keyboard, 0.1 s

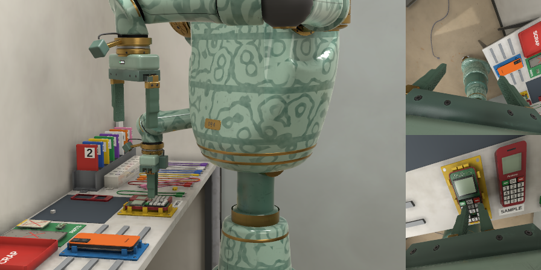R -151 445 1670, -1 100 0, 19 0 98, 21. L -130 143 1082, 0 100 0, -61 0 79, 110. Base. Camera 503, 0 16 99, 100 0 0

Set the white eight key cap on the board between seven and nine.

R> a25 r1 s2
